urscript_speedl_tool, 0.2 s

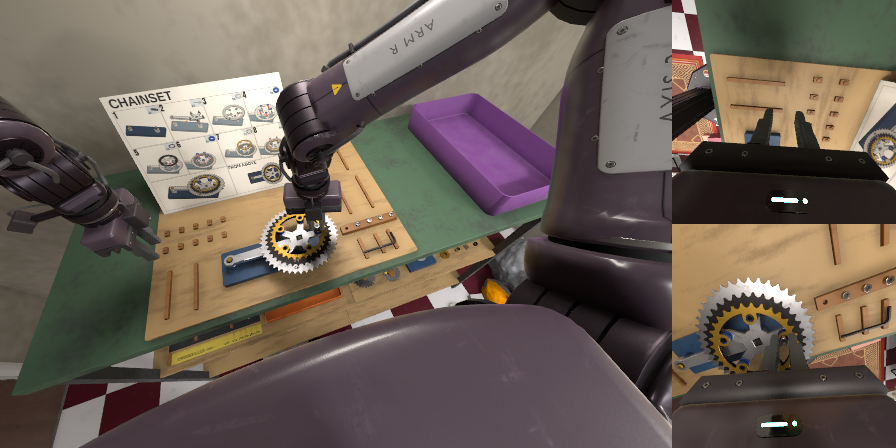R -45 438 298, 0 100 0, 100 0 7, 12. L -387 418 226, 0 100 0, -33 0 94, 30. Base. Camera 1388, 0 83 56, 100 0 0

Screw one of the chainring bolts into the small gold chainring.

speedl(in_tool([0.000, 0.000, 0.000, 0.01, -0.01, 0.52]), a=5) # right
rq_move(235) # right
speedl(in_tool([0.000, 0.000, 0.000, 0.00, 0.00, 0.00]), a=5) # left
rq_move(185) # left
set_base([0.000, 0.000, 0.00])
